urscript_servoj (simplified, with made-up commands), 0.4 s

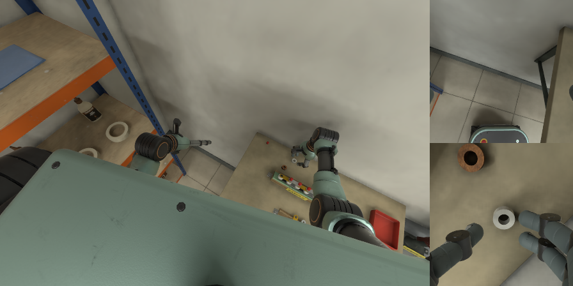R joints 24 8 57 7 -81 -29, 533 -305 903, 1 0 -100, 91 42 1, 33, tips 0 -26 146, 12 24 147, -12 25 147. L joints -28 4 138 12 -72 96, 392 204 1095, 60 -17 -78, -2 -98 20, 126, tips 0 75 145, 12 -74 147, -12 -74 147. Torso joints 945. Base. Camera 113 18 1687, 44 13 -89, 29 -96 0
right: servoj([0.4118, 0.1319, 1.0020, 0.1242, -1.4111, -0.5108])
right: rq_move(188)
right: set_thumb([0.000, -0.026, 0.146])
right: set_index([0.012, 0.024, 0.147])
right: set_middle([-0.012, 0.025, 0.147])
left: servoj([-0.4962, 0.0667, 2.4169, 0.2095, -1.2592, 1.6758])
left: rq_move(0)
left: set_thumb([0.000, 0.075, 0.145])
left: set_index([0.012, -0.074, 0.147])
left: set_middle([-0.012, -0.074, 0.147])
set_torso([0.945])
set_base([0.000, 0.000, 0.0000])

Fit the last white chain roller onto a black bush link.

right: servoj([0.4352, 0.1243, 0.9077, 0.1176, -1.3402, -0.5162])
left: servoj([-0.4952, 0.0667, 2.4162, 0.2095, -1.2596, 1.6757])
